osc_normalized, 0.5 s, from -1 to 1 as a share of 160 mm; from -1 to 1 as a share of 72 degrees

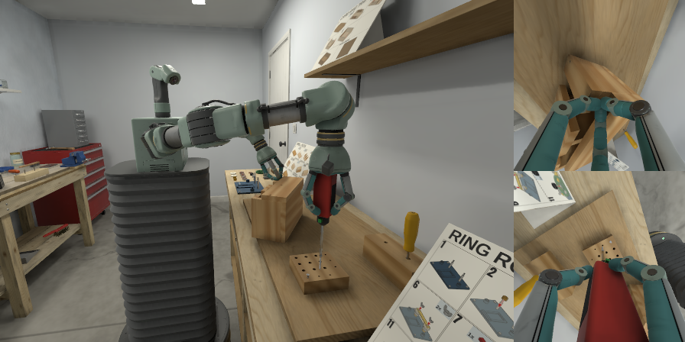R 482 -627 244, 1 -1 -100, -53 85 -1, 32, tips 0 -17 144, 27 8 143, -24 13 145. L 506 -108 183, 42 -32 -85, 87 43 26, 0, tips 0 9 143, 5 -2 141, -6 -1 144. Base. Camera 221 -1138 462, 18 96 -22, 98 -18 -1

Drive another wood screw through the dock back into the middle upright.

[0.002, 0.177, 0.274, 0.001, 0.001, 0.055, 0.75, 0.000, 0.000, 0.000, 0.000, 0.000, 0.000, 0.000, 0.000, 0.000, 0.000, 0.000, 0.000, 0.000, 0.000, 0.000, 1.00, 0.000, 0.043, 0.033, 0.050, -0.028, 0.046, -0.047, -0.035, 0.052, 0.000, 0.000, 0.000]
